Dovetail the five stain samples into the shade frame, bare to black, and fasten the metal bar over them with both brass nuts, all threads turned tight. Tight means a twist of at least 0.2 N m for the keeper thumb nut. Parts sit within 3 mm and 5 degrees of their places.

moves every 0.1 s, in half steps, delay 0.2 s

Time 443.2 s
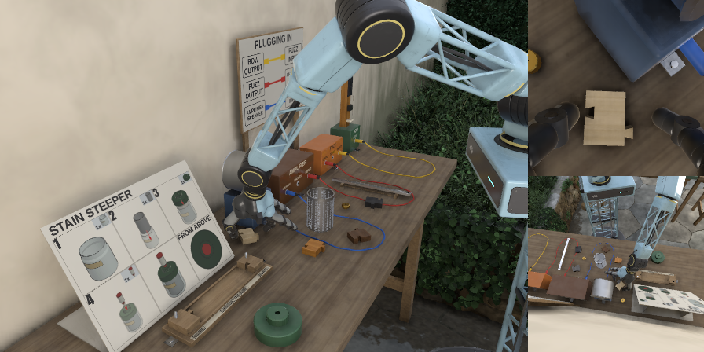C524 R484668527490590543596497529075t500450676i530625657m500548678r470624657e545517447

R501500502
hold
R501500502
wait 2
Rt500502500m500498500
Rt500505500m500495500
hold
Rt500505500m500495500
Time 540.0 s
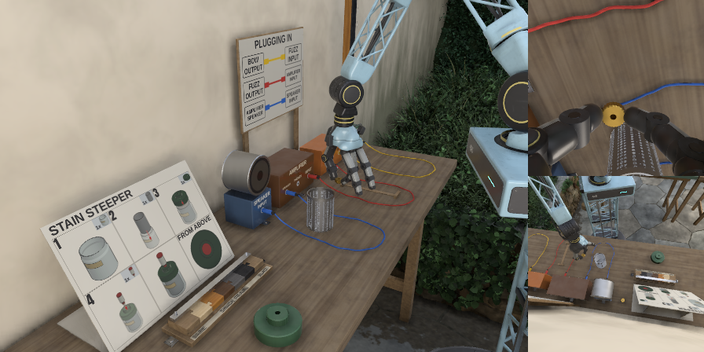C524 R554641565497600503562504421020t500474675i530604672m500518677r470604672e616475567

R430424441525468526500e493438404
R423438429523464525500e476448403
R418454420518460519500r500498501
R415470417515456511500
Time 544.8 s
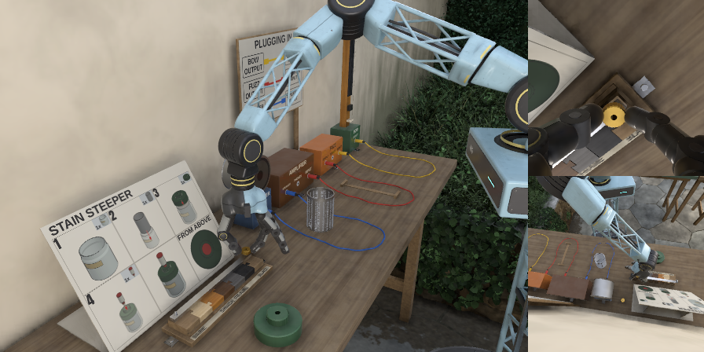C524 R482659491501600500599499513020t500475675i530599675m500519678r470597676e553517547

R502500499500592500500
R502500499499594498500
R500500497499596498500
R500500497500596500500
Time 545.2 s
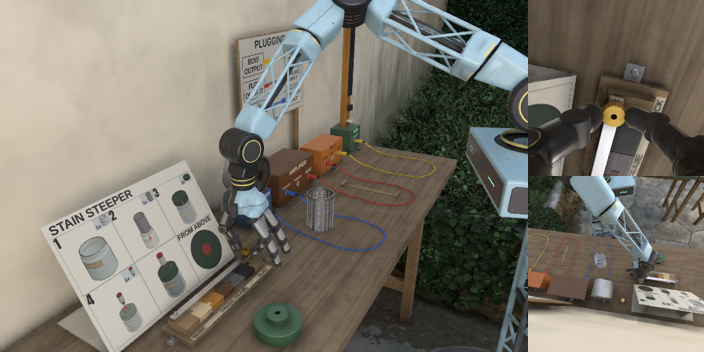C524 R482659491500600500588500453020t500475675i530599675m500519678r470597676e552509537

R499502498500594500500
R499500498500596500500
R499500498500598500500
R499502498500598500500
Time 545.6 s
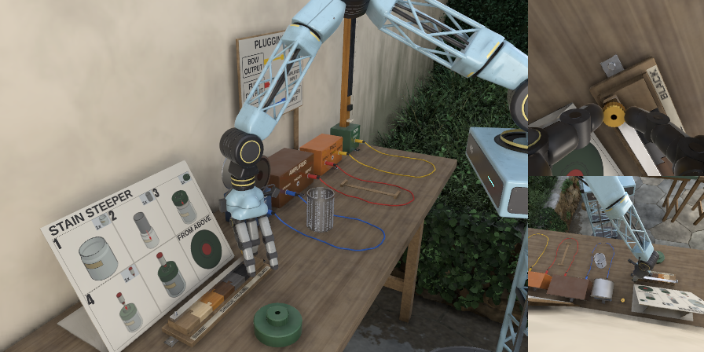C524 R482659491500600499536499407020t500475675i530599675m500519678r470597676e551503527

R499502498499598498500
R499500498499596498500
R499500498500580500500
R499500498500560500500
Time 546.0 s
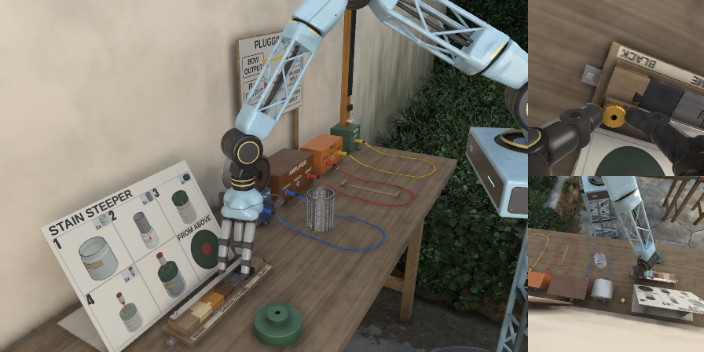C524 R482659491499600499464499407020t500475675i530599675m500519678r470597676e550499516

R500502497500532500500
R500502497500510500500
hold
hold
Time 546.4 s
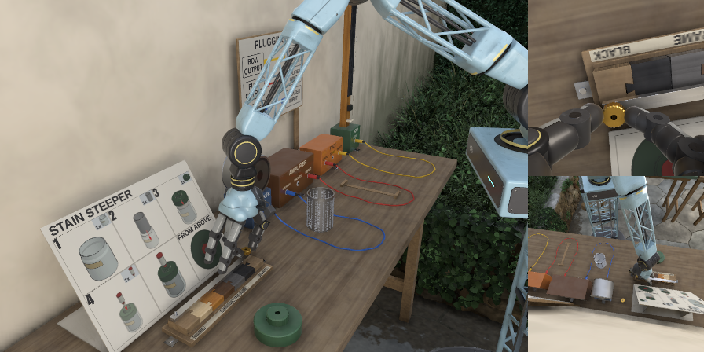C524 R482659491499600499426499432020t500475675i530599675m500518678r470597676e550497508

R500500500500500500500
hold
hold
hold
R500500497500492500500t500505498m500492497
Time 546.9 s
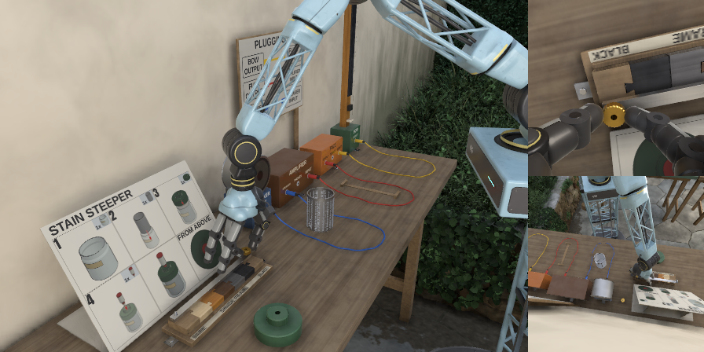C524 R482659491499600499425499433020t500475675i530599675m500518678r470597676e550497508

R500500497500482500500t500501500m500499500
R500502497500460500500t500499500m500501500
R502502499500438500500
R501500502500418500500m500501500
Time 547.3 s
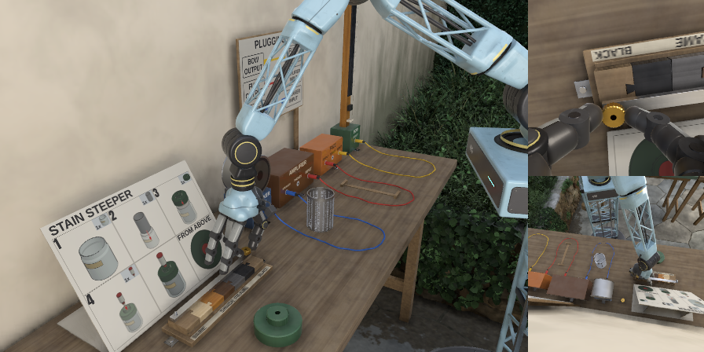C524 R482659491499600499432499427022t500474676i530599675m500519678r470597676e550497509

R501500502500402500500t500500499m500502500
R500500500500398500500t500497500m500504500
R500500500500398500500t500495500i500511493m500507500r500512493
R500500500500400500500t500495500i500518488r500520488
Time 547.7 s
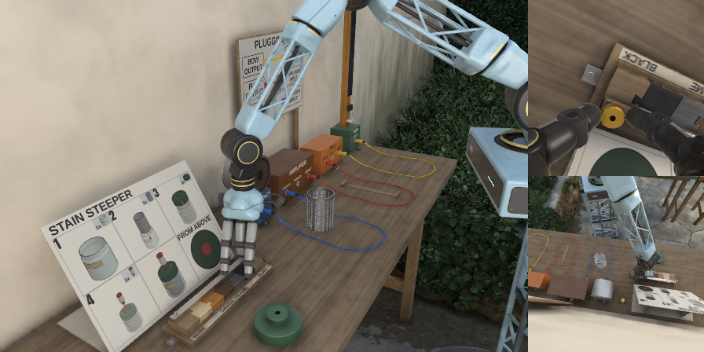C524 R482659490500600499489499401025t500472676i530599675m500521678r470597676e550500518

R501500502501404502500i500519487r500520487
R503500503501406502500t500499500i500514490r500513491
R501502502500406500500t500502500i500508493r500506495
R500502503500408500500t500503500i500504496r500505496
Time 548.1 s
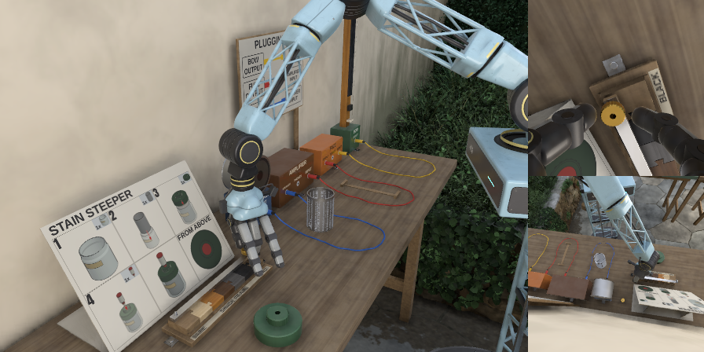C524 R482659490500600500559500419036t500467676i530618663m500527678r470617664e551504528

R500502500500410500500i500503497r500505496
R502500499500410500500i500503497
R500500500500416500500i500503497e504528539
R500500503500432500500i500503497
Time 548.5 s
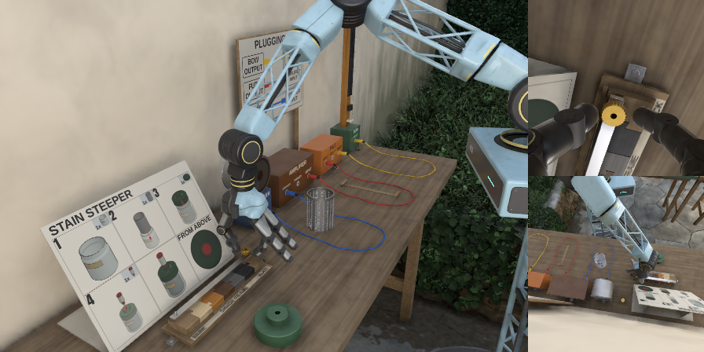C524 R482659490501600500597499475034t500470676i530620661m500527678r470623658e552510537

R500500500500454500500i500503497
R502500499500478500500i500503497
R500500500i500503497
Ri500504497
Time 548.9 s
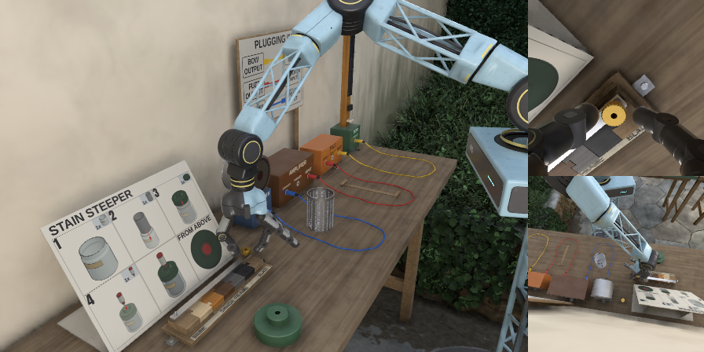C524 R482659491501600500598499520033t500470676i530618663m500527678r470624657e552515543

hold
R498500501500500500500t500501500i500508493m500499500
R495500512t500502500i500505495m500495499r500499501
R485498523t500499500i500505496m500499500r500500499
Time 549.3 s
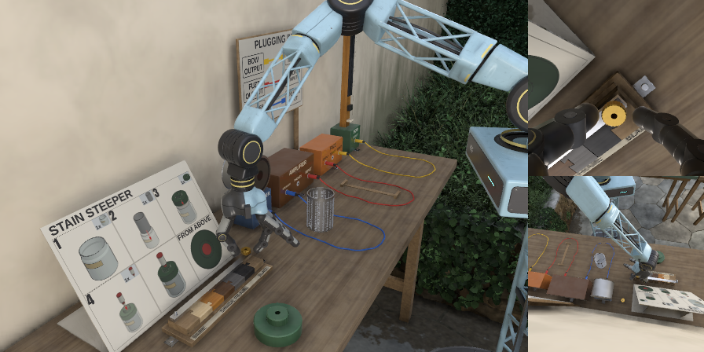C524 R482659491501600500598499520033t500470676i530619662m500527678r470624657e552515543

R469498518t500501500i500505496
R464500507r500501499
R483502496i500503497m500501500
R506500485
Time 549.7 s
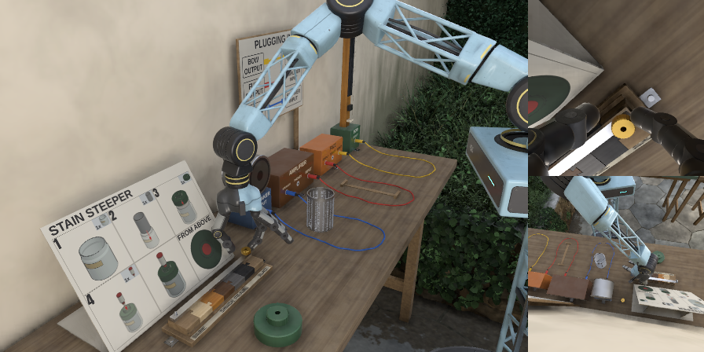C524 R478659494501600500598499521033t500471676i530623658m500527679r470624657e552516545

R515498477m500495499
R513500468m500495499
R506500466m500493498
R499500467m500491498
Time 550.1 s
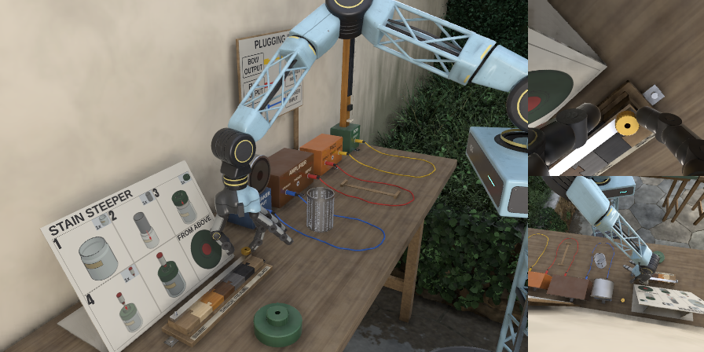C524 R478659492501600500598499521036t500472675i530625657m500532679r470625657e552517543

R493500472m500489497
R496500477m500488497
R520500486m500488497e504494502
R543500498m500491498
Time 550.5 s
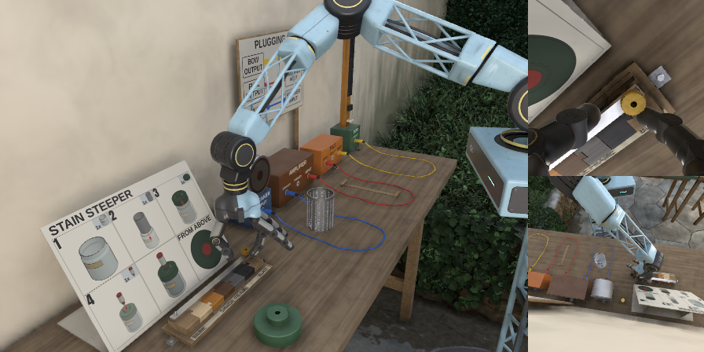C524 R478659486501600500598499521035t500472675i530625657m500530679r470625657e550517540

R553498510m500500501
R543498517m500505501
R515500518
R491500520m500504501
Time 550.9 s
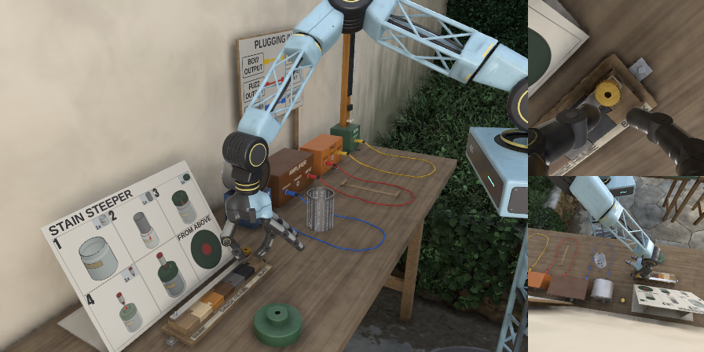C524 R486659486500600500598500521026t500472675i530625657m500521677r470625657e552513541

R482500525
R486500533
R495502541
R502502540
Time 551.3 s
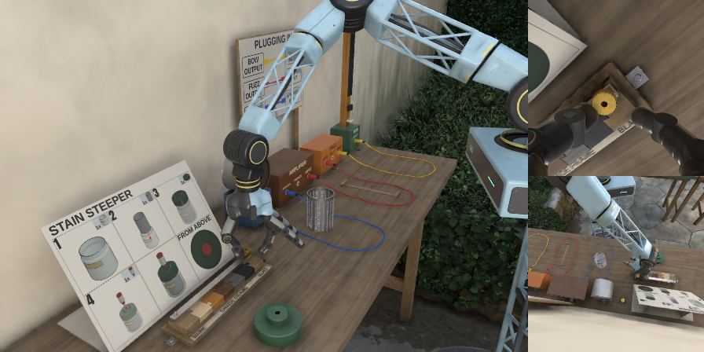C524 R485659489500600500598500521034t500468676i530625657m500526678r470625657e553513543

R510502534t500507499
R507500520t500509499
R484500508
R459500498t500508498
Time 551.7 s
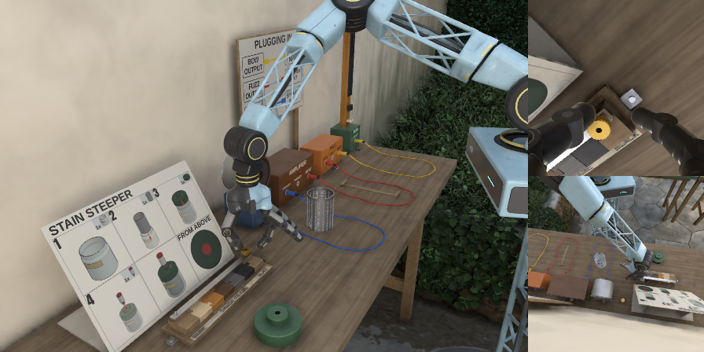C524 R485659497501600500598499521035t500468677i530625657m500526678r470625657e555513547

R449502485t500502499
R458500478t500498500
R486500480
R507498484
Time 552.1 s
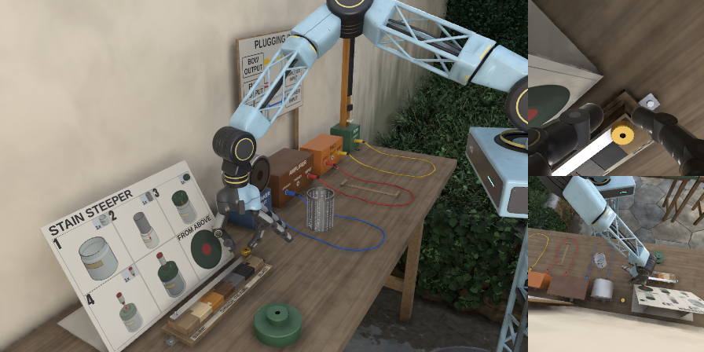C524 R477659495501600500598499521028t500475675i530625657m500526678r470625657e553517546

R516498476m500497499
R513500468e498496491
R506500466t500499500m500494498
R500500469m500491498
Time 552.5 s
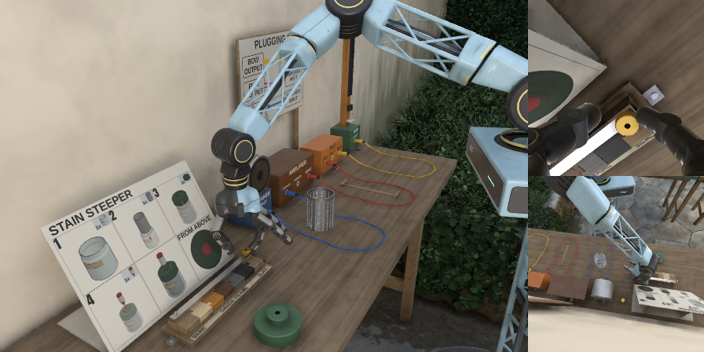C524 R479659492501600500598499521036t500472676i530625657m500532679r470625657e551517543

R493500472m500490498
R495500478m500489497
R519500489m500489497
R543498501m500492498
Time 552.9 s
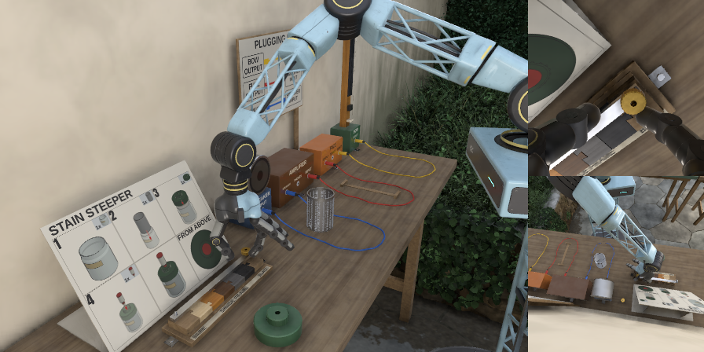C524 R478659486501600500598499521035t500472676i530625657m500530679r470625657e550517540

R553498510m500501501
R543498517m500504501
R515500518m500505501
R490500519m500503501
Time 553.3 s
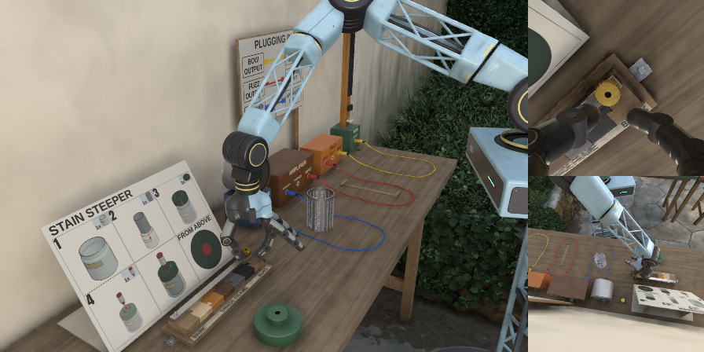C524 R486659486500600500598500521027t500472676i530625657m500522677r470625657e552513540

R482500525
R487500534
R495502541
R501502538t500506499
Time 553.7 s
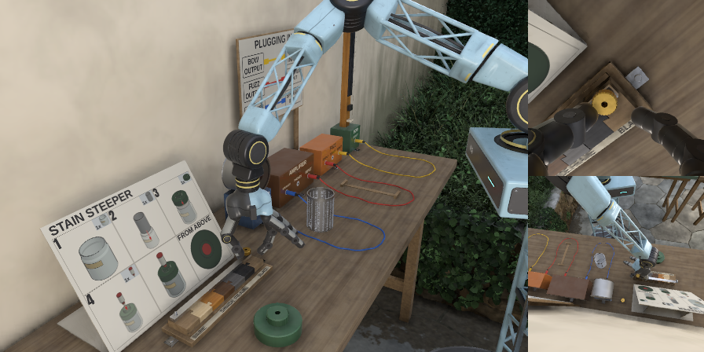C524 R486659488501600500598499521033t500469676i530625657m500526678r470625657e553513542

R508502532t500508499
R508500522t500509498
R484500508t500509498e496514508
R459500498t500508498
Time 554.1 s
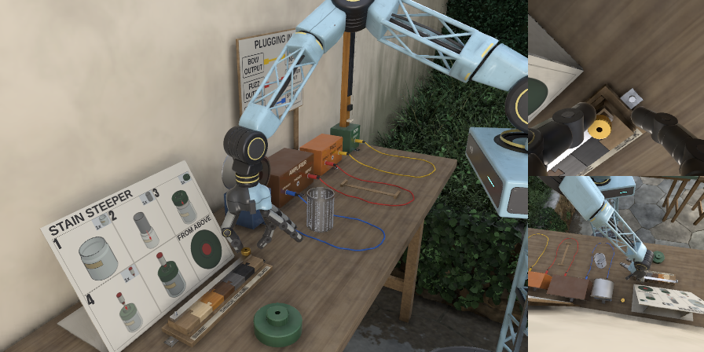C524 R485659497501600500598499521035t500468677i530625657m500526678r470625657e555513546

R447502487t500503499
R458500481t500498501
R486500480t500496501
R509498482
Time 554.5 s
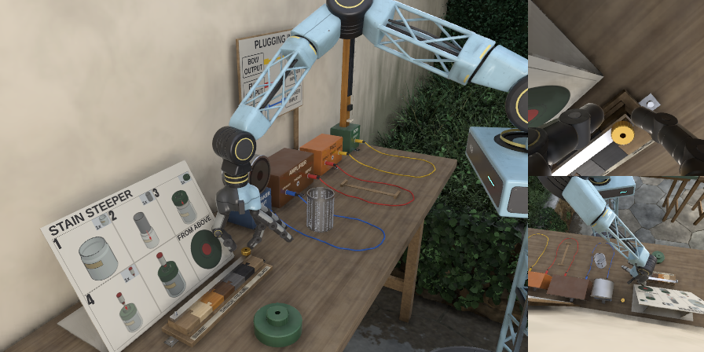C524 R477659496501600500598499521027t500475675i530625657m500526678r470625657e553517546

R516498476
R513500468
R506500466m500495499
R500500469m500492498
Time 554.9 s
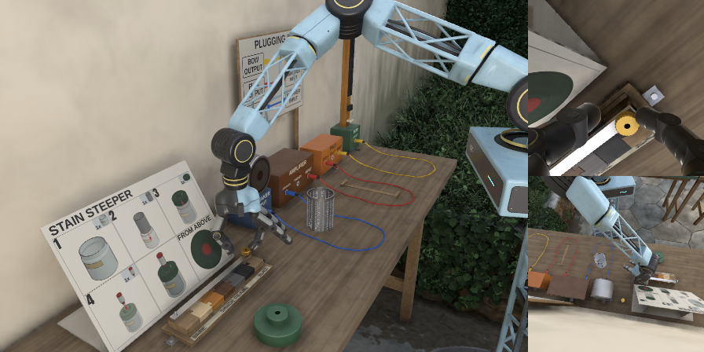C524 R478659492501600500598499521036t500472676i530625657m500531679r470625657e552517544

R493500472m500490497
R495500478m500489497
R512498493m500489497
R525498508m500491498
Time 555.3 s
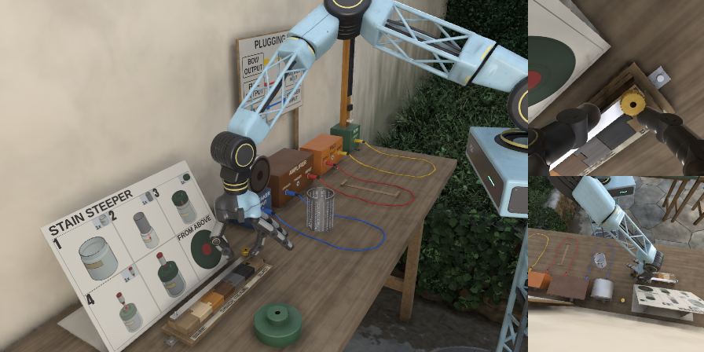C524 R479659487501600500598499521037t500472676i530625657m500532679r470625657e550517540

R522498523
R509500526m500502501
R501500523m500505502
R498500517m500505501
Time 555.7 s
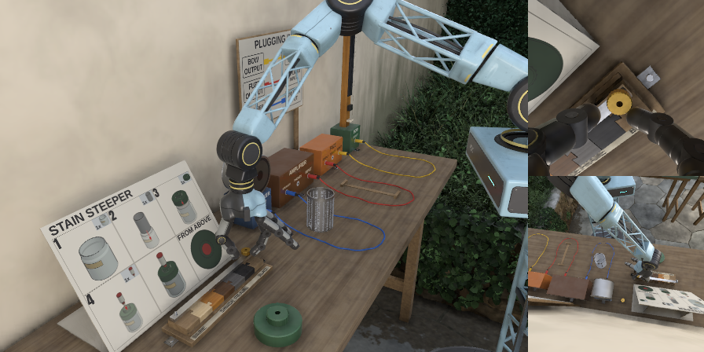C524 R482659488501600500598499521026t500472676i530625657m500521676r470625657e551515541

hold
hold
hold
R498500510
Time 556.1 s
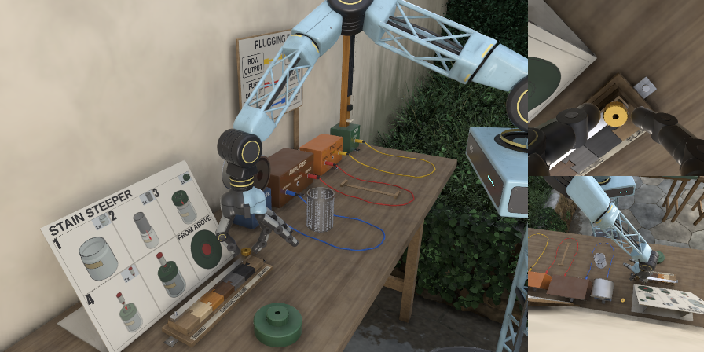C524 R482659491501600500598499521031t500472676i530625657m500526678r470625657e552515543

R491500520
R474500519e499518511
R462500508e491526505
R479500497
R503500487
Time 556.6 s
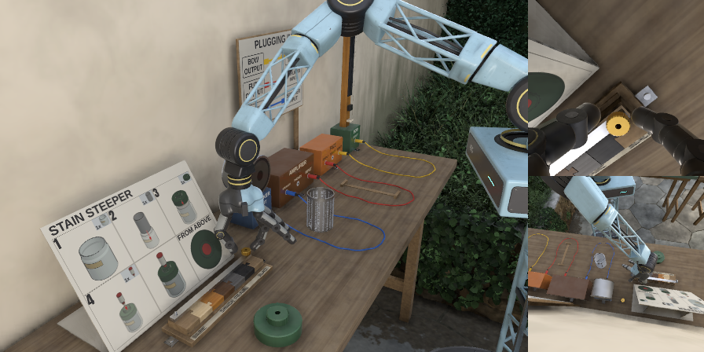C524 R479659494501600500598499521031t500472676i530625657m500526678r470625657e553516545

R515500480m500495500
R513500471m500495500
R506500466m500493499
R503500466m500491498
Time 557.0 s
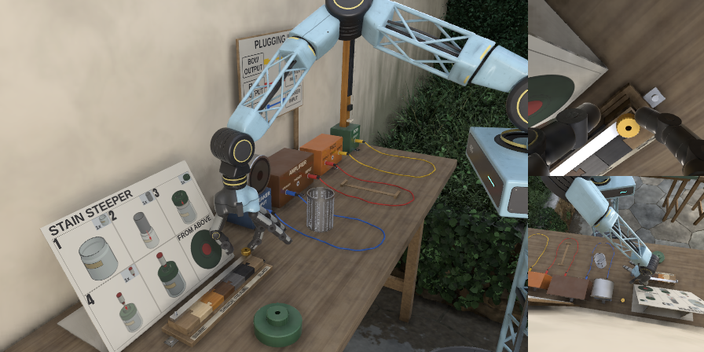C524 R478659493501600500598499521035t500472676i530625657m500530679r470625657e552518544

R494500471m500489497
R494500477m500488497
R514500486m500488497
R539500496
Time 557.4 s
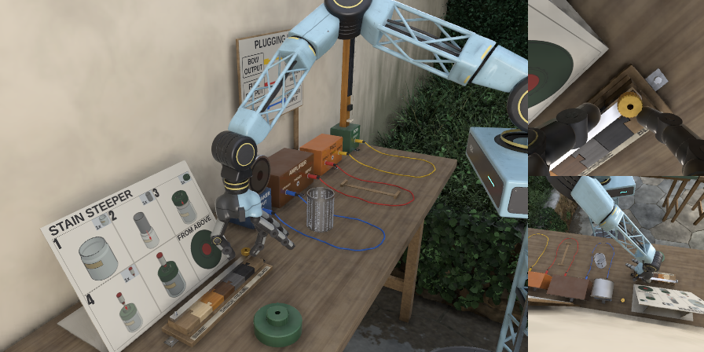C524 R479659487501600500598499521036t500472676i530625657m500531679r470625657e550517541

R552498509m500498500
R547498516m500504501
R521500516m500506501
R496500517
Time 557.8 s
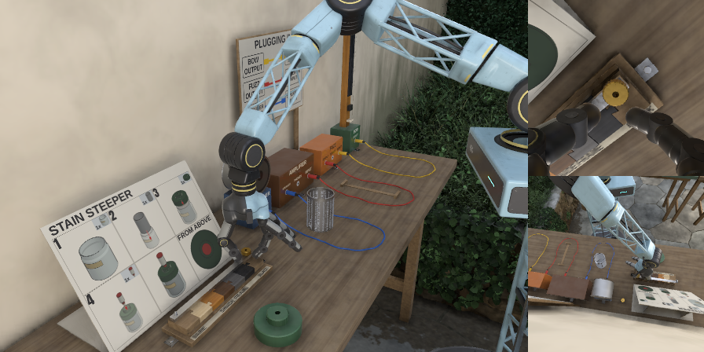C524 R485659486501600500598499521025t500472676i530625657m500520677r470625657e552513540

R484500524
R484500534
R491502539t500503499
R501502538
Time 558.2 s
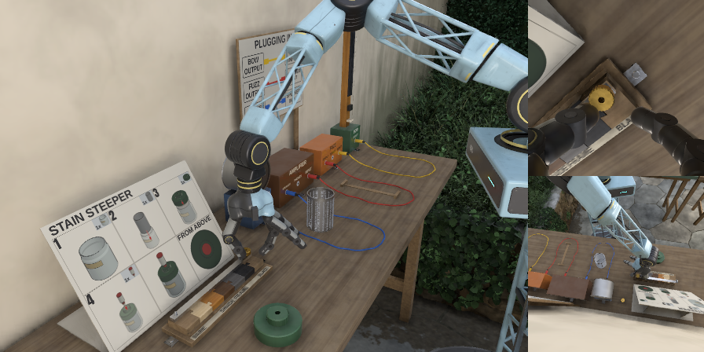C524 R486659488500600500598500521033t500469676i530625657m500526678r470625657e553512542

R510502534t500508498
R511502525t500509498
R487502513t500510498e498512507
R463502500e487526500
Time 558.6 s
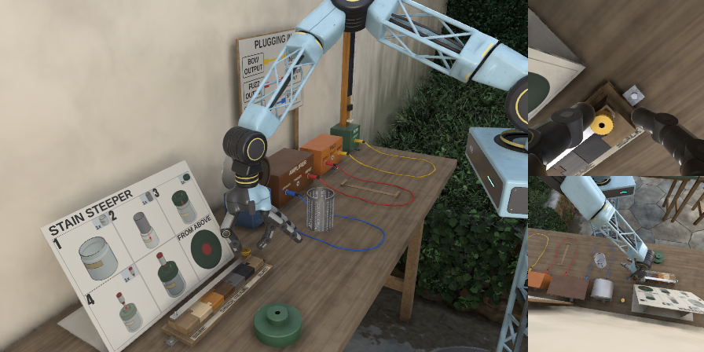C524 R485659496501600500598499521037t500466677i530625657m500526678r470625657e555513546

R450500487t500503499
R455500480t500498500
R481500480t500497501
R504500483t500497501
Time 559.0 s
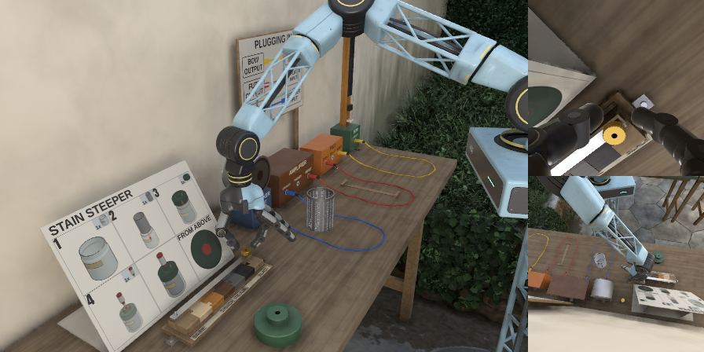C524 R479659496501600500598499521028t500475675i530625657m500526678r470625657e553517546

R515498477m500498500
R514500470
R506500466m500496500
R502500467m500493499
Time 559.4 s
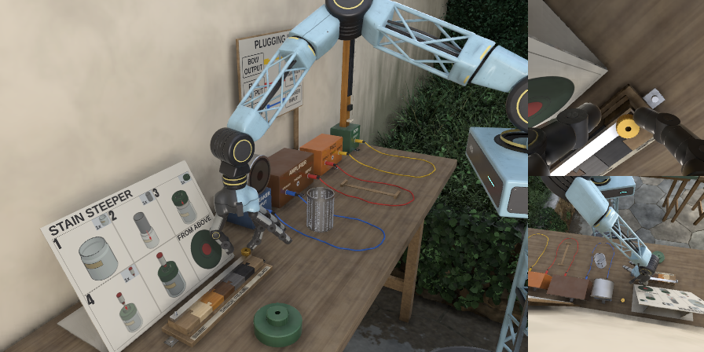C524 R478659493501600500598499521034t500472676i530625657m500530678r470625657e552517544

R494500471m500490498
R494500477m500489498
R514498486m500489497
R539498496m500490497
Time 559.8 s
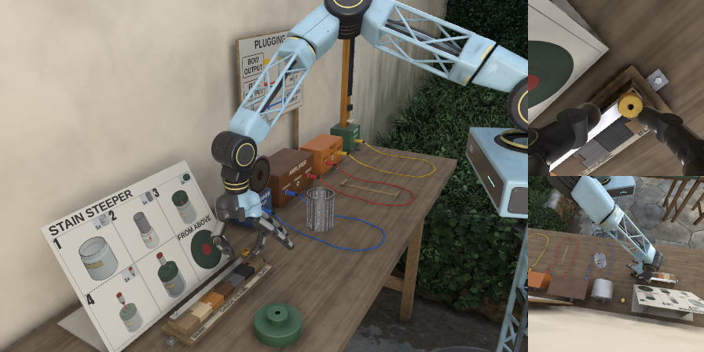C524 R479660487501600500598499521036t500472676i530625657m500532679r470625657e550517540

R552498509m500498499
R547498516m500504501
R521500519
R494500518m500504501
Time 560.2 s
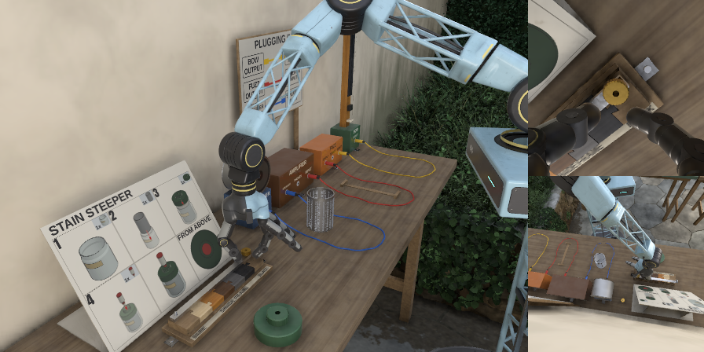C524 R485659485501600500598499521026t500472676i530625657m500521677r470625657e552513540

R484502524
R484502534e505514522
R492502540
R501502541t500505499
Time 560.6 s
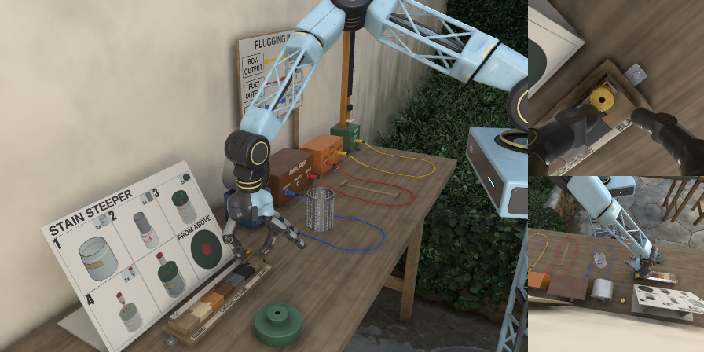C524 R486659488500600500598500521033t500470676i530625657m500526678r470625657e553512542

R510502534t500507498
R509500524t500508498
R488500510t500509498
R462500498
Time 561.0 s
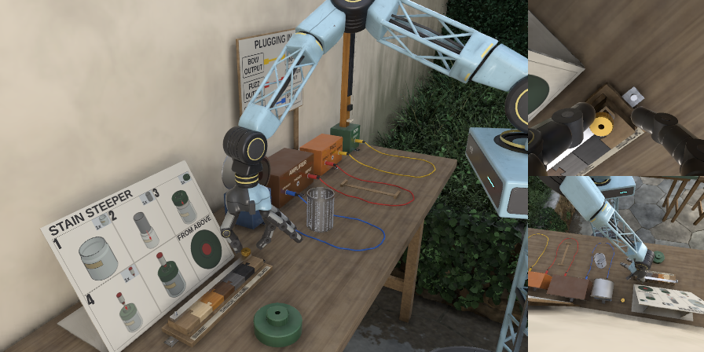C524 R485659496501600500598499521036t500467677i530625657m500526678r470625657e555513547

R449502488t500502500
R455500480t500498500
R481500480t500497501
R504500483
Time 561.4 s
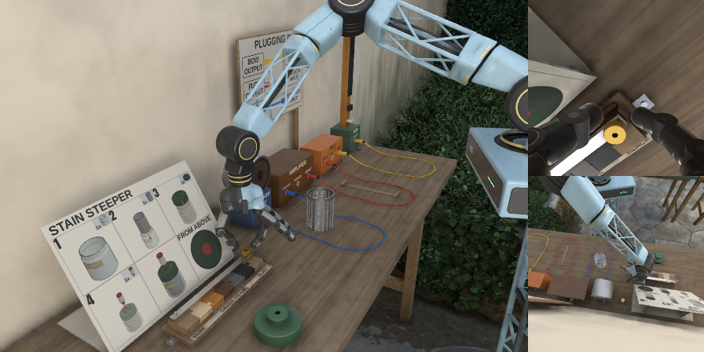C524 R479659496501600500598499521028t500474675i530625657m500526678r470625657e553517546

R516498479
R514498470m500498500
R507500465
R502500467m500493499
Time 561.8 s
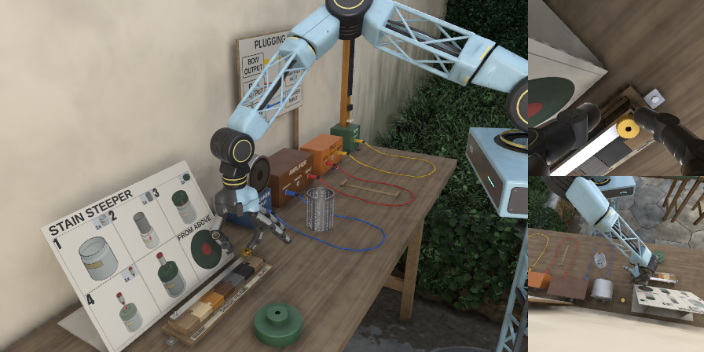C524 R478659494501600500598499521034t500472676i530625657m500529678r470625657e552517544

R494500471m500491498
R492500478m500490498
R508500491m500489497
R525500505m500490497e510490512
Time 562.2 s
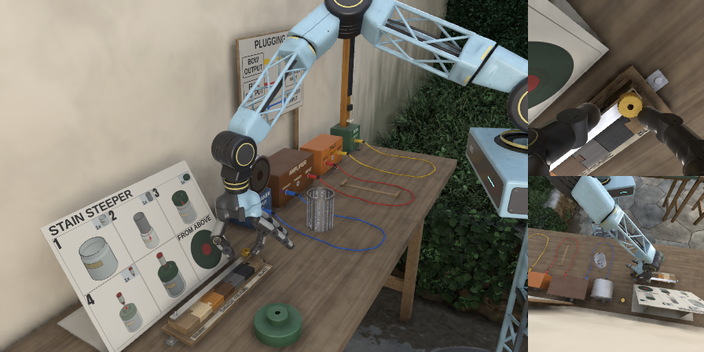C524 R479659487501600500598499521037t500472676i530625657m500532679r470625657e550516540

R524498519m500493498e515490521
R512498527m500501500
R502500524m500504501
R497500518m500505502
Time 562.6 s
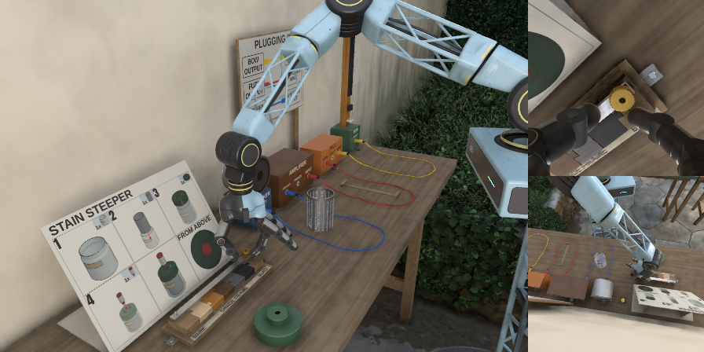C524 R482659487501600500598499521026t500472676i530625657m500521676r470625657e551515541

R498500510
hold
Rm500501500
hold
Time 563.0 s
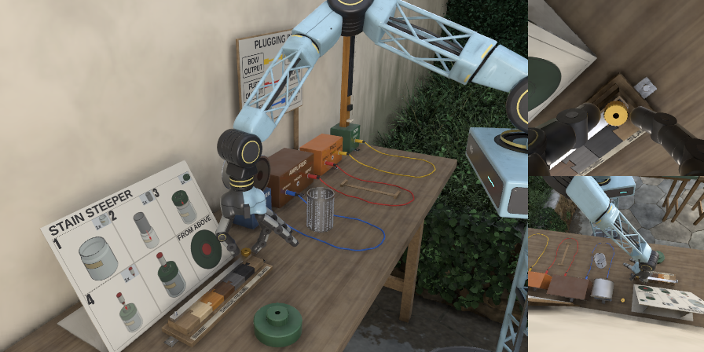C524 R482659491501600500598499521030t500472676i530625657m500525678r470625657e552515544

R500498503
R499498511
R493500519
R476500518
R461500509
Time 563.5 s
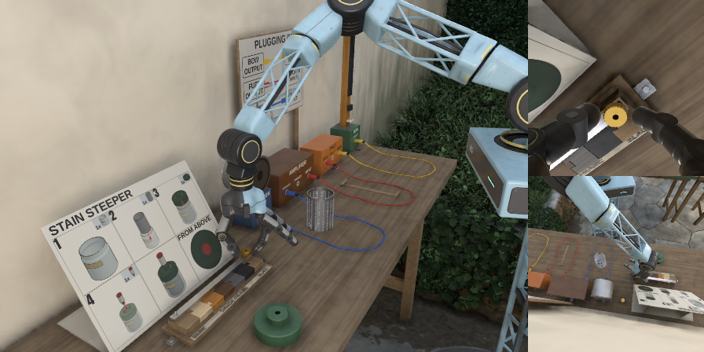C524 R482659492501600500598499521031t500472676i530625657m500526678r470625657e553515544

R476500496
R503500487
R516500479m500496499
R515500472m500495499
